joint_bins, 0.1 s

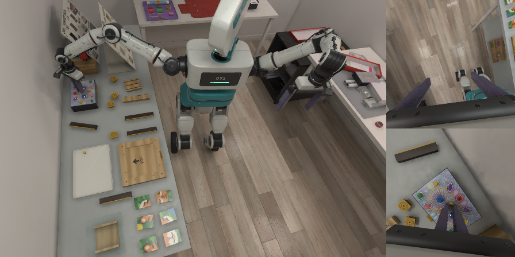R joints 43 123 -107 59 -31 62 -50, -40 -785 76, 0 0 -100, -57 -82 0, 13. L joints -18 140 49 88 139 -106 35, 379 275 425, 0 0 -100, 0 -100 0, 128. Torso joints 308. Base. Camera 881 -296 1121, -50 14 -85, 10 99 10

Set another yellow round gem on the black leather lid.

129 127 127 127 128 128 128 24 128 128 128 128 128 128 128 255 128 128 128 128
